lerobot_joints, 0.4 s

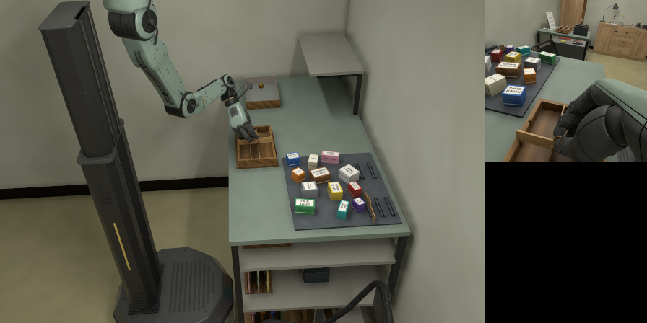R joints -60 17 65 -39 -109 161, 437 283 83, 46 -8 -88, -11 -99 3, 0, tips 20 47 148, 31 63 149, 8 65 149, -14 52 68. Torso joints 837. Base. Camera 359 -1313 1178, 1 79 -61, 100 -5 -5
{"j1.pos": -59.7, "j2.pos": 17.5, "j3.pos": 65.0, "j4.pos": -38.9, "j5.pos": -108.9, "j6.pos": 161.4, "grip.pos": 0, "thumb_x.pos": 19.7, "thumb_y.pos": 46.9, "thumb_z.pos": 148.4, "index_x.pos": 30.8, "index_y.pos": 62.8, "index_z.pos": 149.4, "middle_x.pos": 8.2, "middle_y.pos": 65.0, "middle_z.pos": 149.4, "ring_x.pos": -13.9, "ring_y.pos": 52.1, "ring_z.pos": 67.6, "t1.pos": 836.7, "forward.pos": 0.0, "left.pos": 0.0, "turn_left.pos": 0.0}

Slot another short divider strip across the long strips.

{"j1.pos": -59.8, "j2.pos": 17.5, "j3.pos": 64.2, "j4.pos": -38.7, "j5.pos": -108.4, "j6.pos": 161.9, "grip.pos": 0, "thumb_x.pos": 23.5, "thumb_y.pos": 62.9, "thumb_z.pos": 142.5, "index_x.pos": 29.1, "index_y.pos": 54.4, "index_z.pos": 146.1, "middle_x.pos": 7.4, "middle_y.pos": 59.5, "middle_z.pos": 146.8, "ring_x.pos": -13.8, "ring_y.pos": 52.1, "ring_z.pos": 67.6, "t1.pos": 836.7, "forward.pos": 0.0, "left.pos": 0.0, "turn_left.pos": 0.0}
